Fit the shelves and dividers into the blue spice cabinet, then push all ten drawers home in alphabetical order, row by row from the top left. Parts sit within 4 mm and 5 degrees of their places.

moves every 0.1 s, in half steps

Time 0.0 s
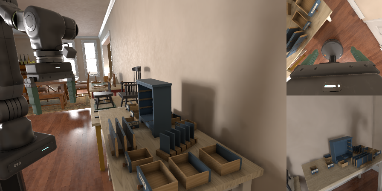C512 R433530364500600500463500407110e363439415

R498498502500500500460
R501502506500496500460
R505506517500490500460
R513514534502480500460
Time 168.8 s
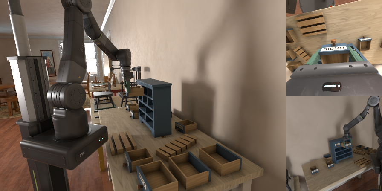C512 R472546506503600501476500597088e426429449

hold
hold
hold
R506500499
R510500502
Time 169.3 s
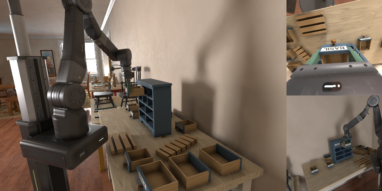C512 R472546506503600501476500597088e426429450

R510500502
R508500501
R510498500
R510498502
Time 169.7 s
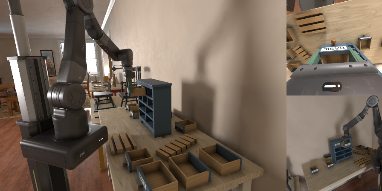C512 R475546507503600501476500597088e427429451

R509498505
R507500505
R508500503
R508498501
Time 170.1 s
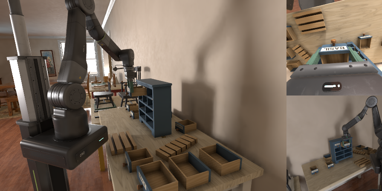C512 R476547508503600500476500597088e428430452

R510498502
R508498501
hold
R502498498
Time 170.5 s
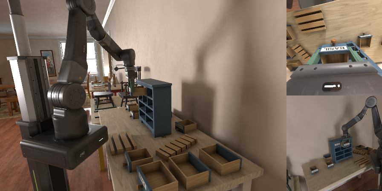C512 R478546508503600500476500597088e429430453

hold
hold
R509500497502496500500
R519500497502492500500
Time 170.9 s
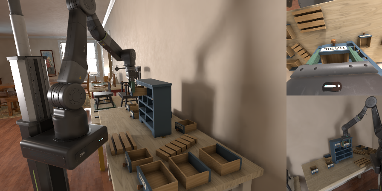C512 R479547508503600501474500597088e430430453

R535500499500488500500
R548498503500486502500
R553498510
R551500512500496500500
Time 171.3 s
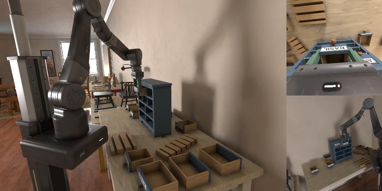C512 R489547510502600501467500594088e435432456

R537500510
R523500506
R510498502
hold
